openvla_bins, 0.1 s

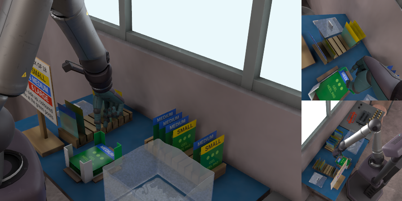R -148 73 1111, -13 97 18, 37 -12 92, 14, tips 15 26 124, 15 68 125, 6 43 74, -10 40 66, -21 39 60. Base. Camera 707, 1 -88 -48

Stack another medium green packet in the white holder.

127 126 128 129 114 123 38 128 128 128 128 128 128 128 128 128 128 128 128 128 128 128 128 128 128
